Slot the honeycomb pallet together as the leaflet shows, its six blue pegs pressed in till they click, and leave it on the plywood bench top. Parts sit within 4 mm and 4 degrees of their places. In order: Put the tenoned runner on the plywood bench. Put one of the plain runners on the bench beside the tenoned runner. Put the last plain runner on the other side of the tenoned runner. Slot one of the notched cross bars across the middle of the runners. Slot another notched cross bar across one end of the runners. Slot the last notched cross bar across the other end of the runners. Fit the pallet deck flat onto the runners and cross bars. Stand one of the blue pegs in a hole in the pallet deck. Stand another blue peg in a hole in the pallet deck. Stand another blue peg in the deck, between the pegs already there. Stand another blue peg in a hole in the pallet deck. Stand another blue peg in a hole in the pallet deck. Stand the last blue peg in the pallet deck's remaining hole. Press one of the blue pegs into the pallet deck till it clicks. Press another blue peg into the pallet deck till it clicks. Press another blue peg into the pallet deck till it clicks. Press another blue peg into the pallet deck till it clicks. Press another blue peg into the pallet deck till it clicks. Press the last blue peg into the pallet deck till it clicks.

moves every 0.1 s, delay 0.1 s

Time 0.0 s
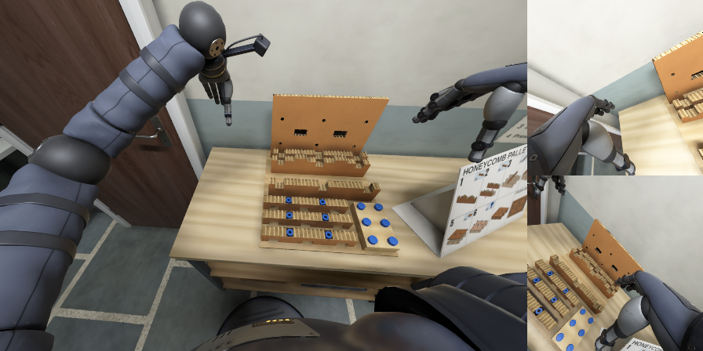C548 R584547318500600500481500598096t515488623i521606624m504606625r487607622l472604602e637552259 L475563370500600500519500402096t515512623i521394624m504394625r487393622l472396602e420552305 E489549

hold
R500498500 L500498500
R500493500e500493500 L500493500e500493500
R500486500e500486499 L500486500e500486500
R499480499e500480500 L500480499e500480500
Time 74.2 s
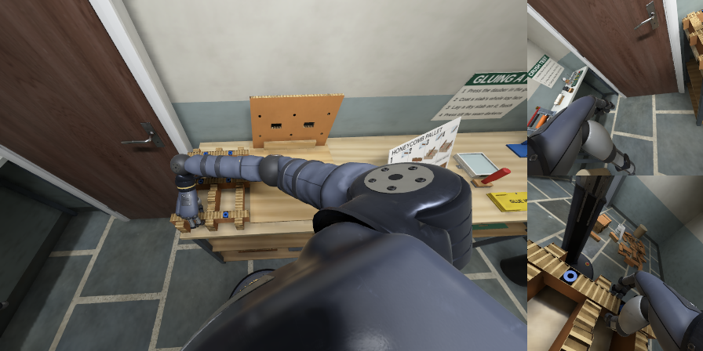C555 R440663316502600500504500400031t515524624i525569625m507570625r490542556l478542551e509601327 L367616235500600500561500421096t515512623i521394624m504394625r487393622l472396602e397532145 E462555

R500500500i499504500r500499504l500499503
Rr500500505l501498506
Rr500500504l500500503
R500498500r500500503l500500503
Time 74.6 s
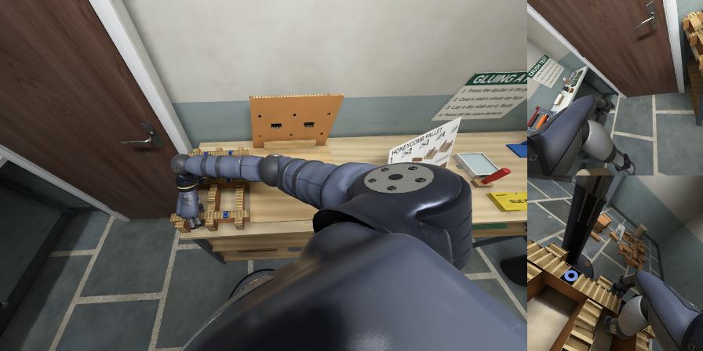C555 R440663316502600500504500400039t515520624i524574625m507574625r490542561l478540556e509601327 L367616235500600500561500421096t515512623i521394624m504394625r487393622l472396602e397532145 E462555

R500488500r500500502l500500502
R500477500r500500502
R500471500
R500471500r500499501l501500501
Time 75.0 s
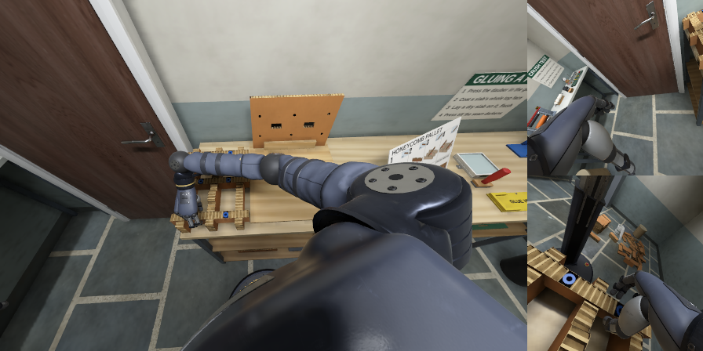C555 R440656316502600500504500400040t515519624i524574625m507574625r490542564l478540558e510600329 L367616235500600500561500421096t515512623i521394624m504394625r487393622l472396602e397532145 E462555

R500479500r500499501
R500488500
R500494500r500499501l500499501
hold
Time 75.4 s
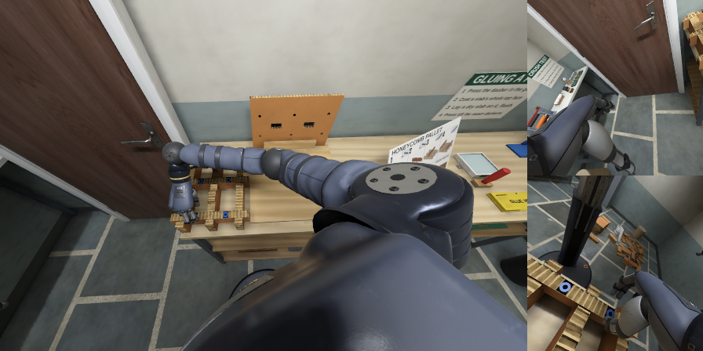C555 R439648316502600500504500400040t515519624i524574625m507574625r490541565l479540559e511598330 L367616235500600500561500421096t515512623i521394624m504394625r487393622l472396602e397532145 E462555

hold
hold
Rt500497501i500505501m500502501r500500501
Rt500487502i499515502m499510502r500498512l501499504
Rt500477501i498521501m499521502r499508537l501501525
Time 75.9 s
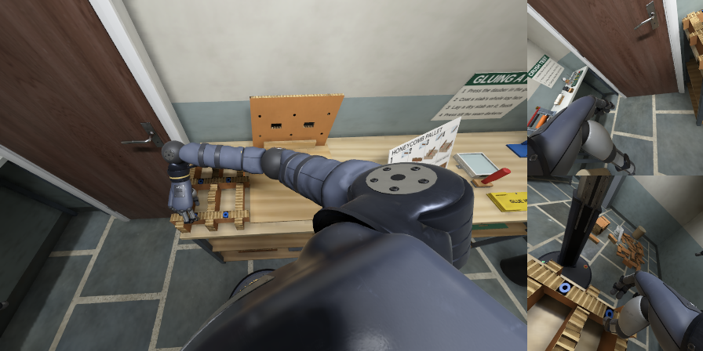C555 R439648316502600500504500400049t515515625i523581627m506578626r490539569l479538561e511598330 L367616235500600500561500421096t515512623i521394624m504394625r487393622l472396602e397532145 E462555

Rt500474498i498525498m498527500r497542553l497524545
Rt500482497m498521498r498568539l493554540
Rr499551516l493557517
Rr500527500l495541496
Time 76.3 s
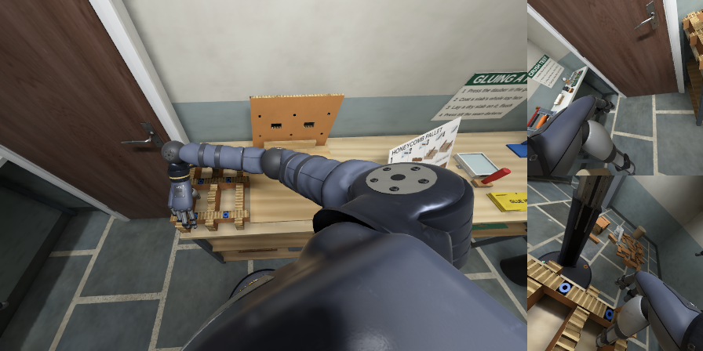C555 R439648316502600500504500400096t515489623i522604625m504605625r487597623l473586609e511598330 L367616235500600500561500421096t515512623i521394624m504394625r487393622l472396602e397532145 E462555

Rr500509498l500516494
Rl500507496
Rl500503498
Rr500501500l500503499
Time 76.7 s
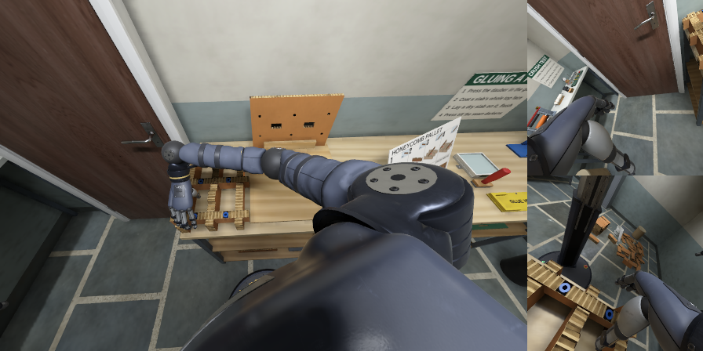C555 R439648316502600500504500400096t515488623i521604625m504606625r487606621l472603603e511598330 L367616235500600500561500421096t515512623i521394624m504394625r487393622l472396602e397532145 E462555

hold
hold
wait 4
R503489503500502500500t500513501i500492500m500491500r500491500l500494503
R505478506500505500500t500516501i500488500m500488500r500488500l500491505
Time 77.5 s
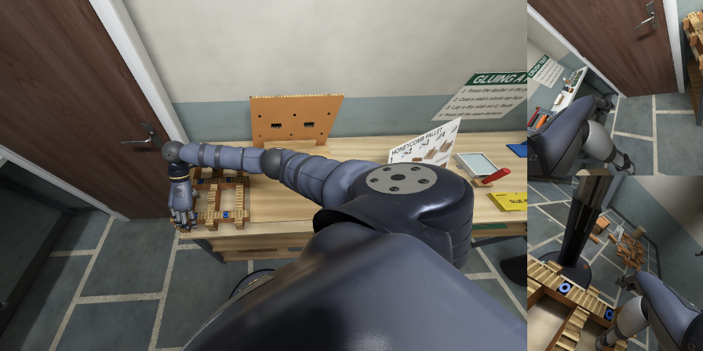C555 R440646316502600500503500400096t515492624i521602625m504604625r487604622l472603603e512598331 L367616235500600500561500421096t515512623i521394624m504394625r487393622l472396602e397532145 E462555

R509476513500510501500t500514501i500488500m500488500r500488500l500493504
R514479519499515500500t500512500i500488500m500488500r500488500l500494503
R517484522499518500500t500513500i500487500m500488500r500488500l501490503e530497514
R517488523499519500500t500512500i500488500m500488500r500488500l501489502
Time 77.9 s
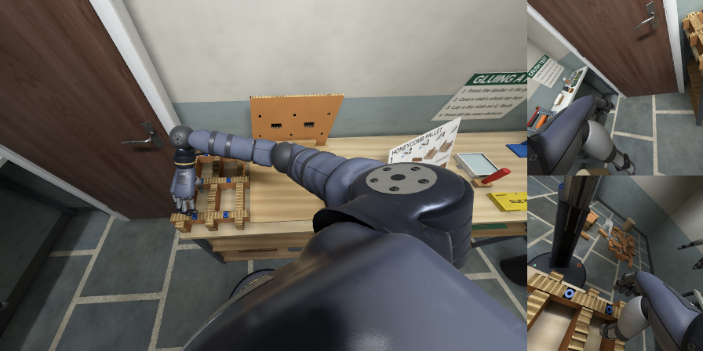C555 R445636323501600499482499402060t515510625i521584625m504587625r487587622l472592608e522596336 L367616235500600500561500421096t515512623i521394624m504394625r487393622l472396602e397532145 E462555

R517490523499519500500t500511500i500488500m500488500r500488500l500489501
R517490522499518500500t500502500i500495500m500489500r500489500l500488500
R517490522500518500500t500502500i500495500m500495500r500495500l500495500
R516490523500519500500t500502500m500497500r500497500l500495500
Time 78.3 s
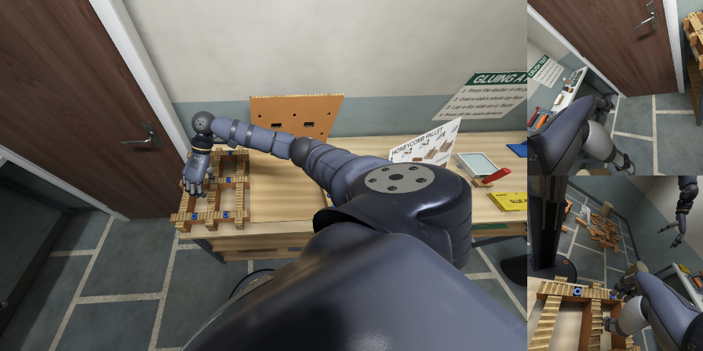C555 R453632333501600498455498411041t515518625i521574625m504574625r488574622l473577609e535596340 L367616235500600500561500421096t515512623i521394624m504394625r487393622l472396602e397532145 E462555

R517490523499519500500t500504499i500497500m500500499
R517490522499518500500t500502500i500499500m500499500
R517490522499518500500t501506499i500497500m500498500
R517490523499519500500t500500501i500501500m500499500
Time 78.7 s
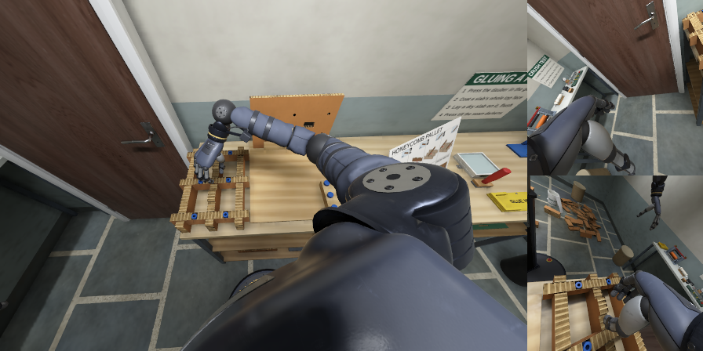C555 R460627343500600496431497427034t515522624i521571625m504573625r488573622l472575609e547594341 L367616235500600500561500421096t515512623i521394624m504394625r487393622l472396602e397532145 E462555

R516490523500519500500t500499500
R516491522500518499500
R517490522499518500500
R517490523499518500500
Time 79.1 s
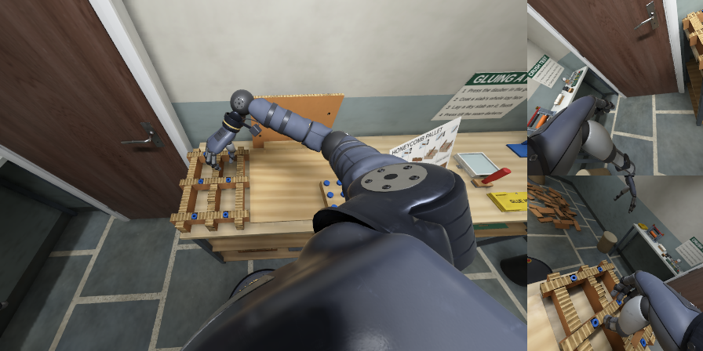C555 R467623354499600496413497450036t515521624i521572625m504572625r488573622l472575609e558592341 L367616235500600500561500421096t515512623i521394624m504394625r487393622l472396602e397532145 E462555

R517490522499518500500
R517490522500519500500
R517490523500519500500
R517490523499518500500
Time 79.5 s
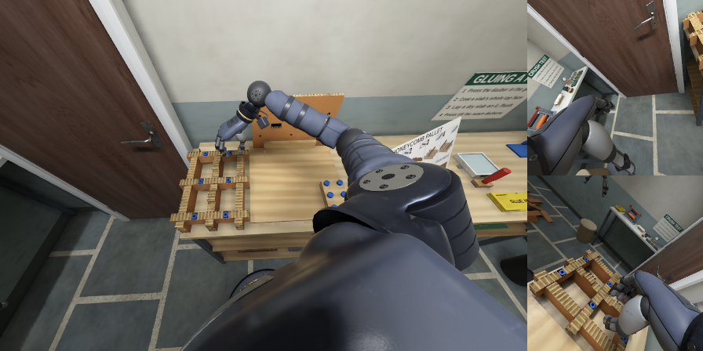C555 R476618365497600495402496480036t515521624i521573625m504572625r488573622l472575609e567589340 L367616235500600500561500421096t515512623i521394624m504394625r487393622l472396602e397532145 E462555

R516490522499518500500
R516490522500519500500
R517490522500519500500
R517489522499518500500
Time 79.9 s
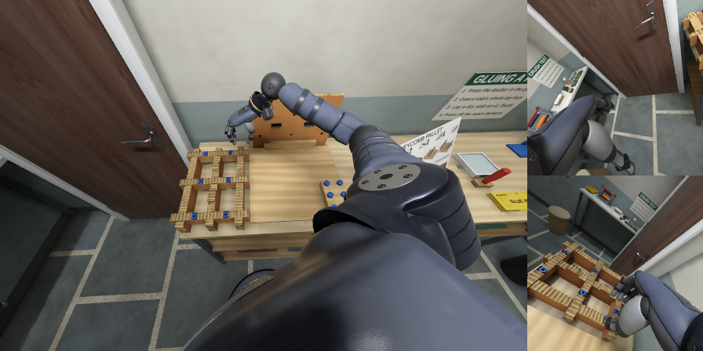C555 R482614373496600495400496506036t515521624i521573625m504572625r488573622l472575609e575585339 L367616235500600500561500421096t515512623i521394624m504394625r487393622l472396602e397532145 E462555

R517490522499518499500
R516490523500519499500
R516490523500519500500
R517490522500518500500
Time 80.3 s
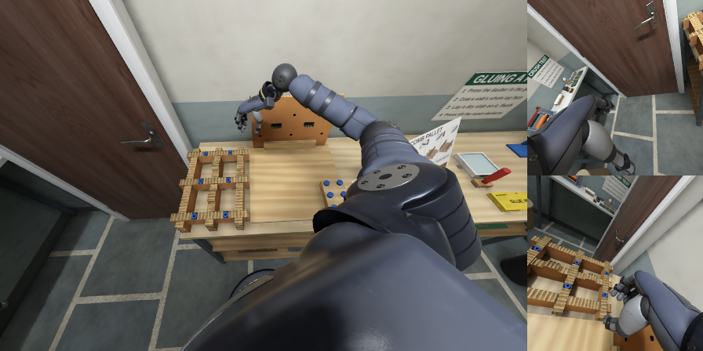C555 R489609384495600495406497534036t515521624i521573625m504572625r488573622l472575609e580581338 L367616235500600500561500421096t515512623i521394624m504394625r487393622l472396602e397532145 E462555

R517490522500518500500e510488500
R517490522499519500500
R517490522499519500500
R516490522500518500500
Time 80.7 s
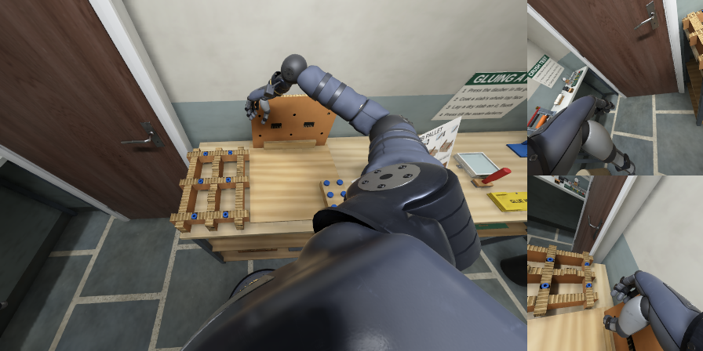C555 R497605393493600495419497559036t515521624i521573625m504572625r488573622l472575609e583577338 L367616235500600500561500421096t515512623i521394624m504394625r487393622l472396602e397532145 E462555

R516490523500518500500
R517489523500519500500
R517489522499519500500
R516490522499518500500
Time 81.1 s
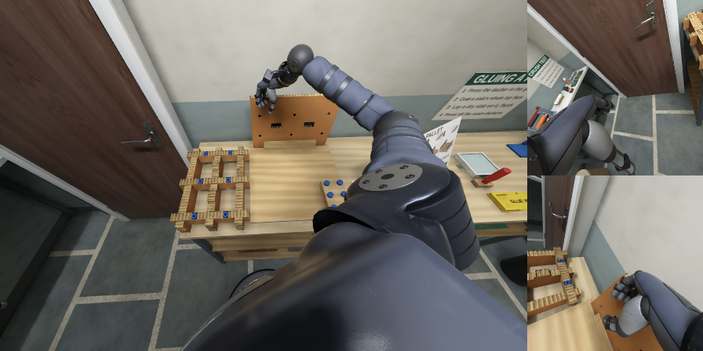C555 R504600404492600497440498580036t515521624i521573625m504572625r488573622l472575609e584574338 L367616235500600500561500421096t515512623i521394624m504394625r487393622l472396602e397532145 E462555

R516490522500518499500
R516490522500519499500
R516490522499519500500
R516491522499518500500
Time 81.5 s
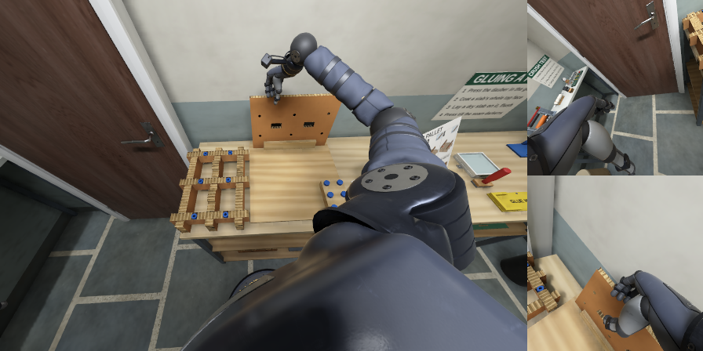C555 R511596414491600498465499594036t515521624i521573625m504572625r488573622l472575609e581573341 L367616235500600500561500421096t515512623i521394624m504394625r487393622l472396602e397532145 E462555

R516492521500517499500
R515493519500516499500
R512496516500514500500
R509499512500510500500
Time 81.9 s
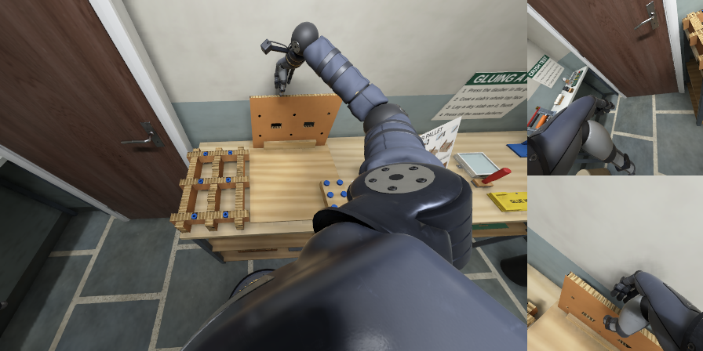C555 R518593422491600499489500599036t515521624i521573625m504572625r488573622l472575609e577572343 L367616235500600500561500421096t515512623i521394624m504394625r487393622l472396602e397532145 E462555

R505503507500506500500
R502506503
R501505501500501500500
R501502500
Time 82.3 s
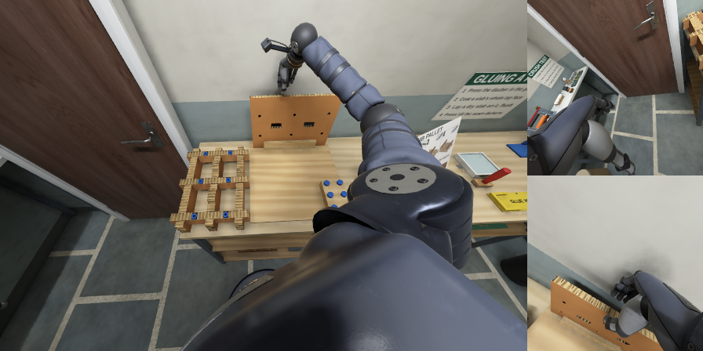C555 R519595424491600499494500600036t515521624i521573625m504572625r488573622l472575609e576573343 L367616235500600500561500421096t515512623i521394624m504394625r487393622l472396602e397532145 E462555

hold
hold
R500508500
R500517500
